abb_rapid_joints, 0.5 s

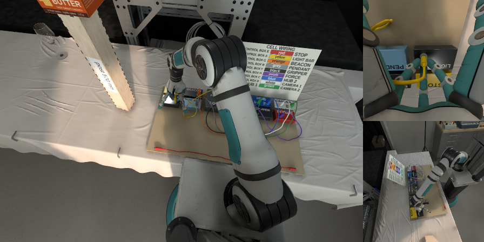R joints -31 53 82 7 51 -10, 558 328 81, -13 3 -99, 80 59 -9, 83, tips 0 -118 127, 112 -37 129, 9 9 148, -10 13 147, -10 -6 148. Torso joints 662. Base. Camera 6 200 869, 46 8 -88, 17 -99 0
MoveAbsJ [-31.1,53.0,82.2,6.8,50.5,-9.6], vmax, fine, tool0;
g_MoveTo 82.5;
Set_thumb [0.0,-118.3,126.9];
Set_index [111.8,-36.6,129.0];
Set_middle [9.3,9.1,148.1];
Set_ring [-9.6,13.5,146.8];
Set_little [-9.7,-6.1,147.7];
Set_torso [662.5];
Set_base [0.0,0.0,0.0];

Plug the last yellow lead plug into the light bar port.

MoveAbsJ [-31.1,53.4,82.1,6.8,50.3,-9.7], vmax, fine, tool0;
g_MoveTo 67.9;
Set_thumb [0.0,-118.3,126.6];
Set_index [111.6,-36.5,129.2];
Set_middle [-1.0,-0.7,140.8];
Set_ring [-9.7,13.5,146.9];
Set_little [1.3,1.0,140.9];
Set_base [0.0,-0.1,0.0];
